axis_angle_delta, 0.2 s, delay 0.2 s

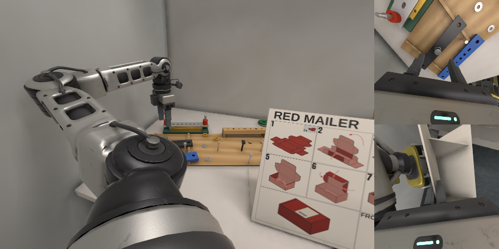R 242 -111 174, -47 35 -81, 87 0 -50, 3. L 123 610 140, -1 1 -100, 27 -96 -1, 58. Base. Head 74 29. Camera 66 87 405, 25 84 -48, 96 -28 0

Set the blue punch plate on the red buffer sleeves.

right position: 0.0 0.0 0.1; rotation: 0.09 0.99 -0.05 0.4; gripper: 0.0
left position: -1.3 -8.2 -4.7; rotation: -0.03 0.01 -1.00 16.7
base: 0.0 0.0 0.0
